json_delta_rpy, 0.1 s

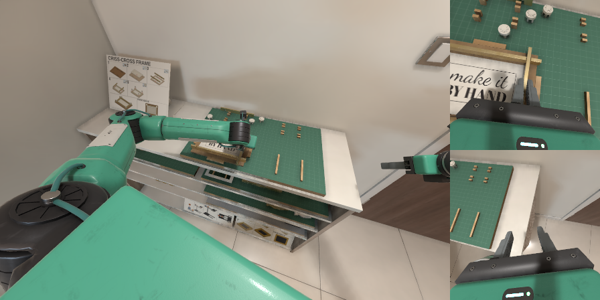R 655 -286 965, 50 29 -82, 51 -86 0, 52. L 621 212 850, 59 10 -80, 16 -99 0, 7. Base. Camera 124 38 1377, 59 33 -74, 48 -88 0

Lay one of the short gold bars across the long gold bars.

{"right": {"position": {"x": 0.3, "y": -0.2, "z": -0.3}}, "left": {"grip": 0.26}}
